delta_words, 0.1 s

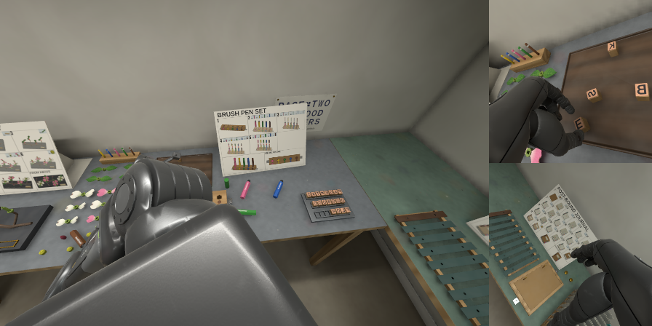R 605 190 -172, 0 100 0, 84 0 55, 96, tips 15 -12 123, 21 106 124, 4 106 125, -13 107 122, -28 104 102. L -367 623 450, 0 100 0, 63 0 -78, 15, tips 15 -26 124, 15 -68 125, 6 -44 74, -9 -40 66, -22 -39 60. Base. Head 57 48. Camera 670, 0 75 66, 100 0 0

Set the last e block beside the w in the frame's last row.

R right 0 L down 15 tipaway 0 open 1t500500500i500500500m500500500l500500500 B500500500
